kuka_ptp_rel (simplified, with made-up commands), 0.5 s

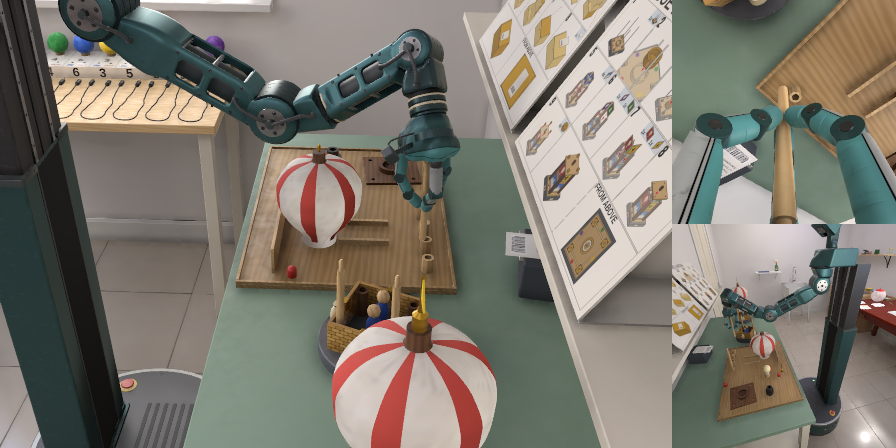R joints 10 55 71 -36 -103 -130, 627 -154 193, 1 1 -100, -26 97 1, 5, tips 0 -10 151, 8 5 152, -11 6 151. Torso joints 694. Base. Camera 504 -1227 838, -2 84 -54, 100 3 1

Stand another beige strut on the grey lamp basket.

PTP_REL {A1 11.38, A2 3.39, A3 -8.63, A4 4.01, A5 7.60, A6 -1.80}
GRIP(10.8)
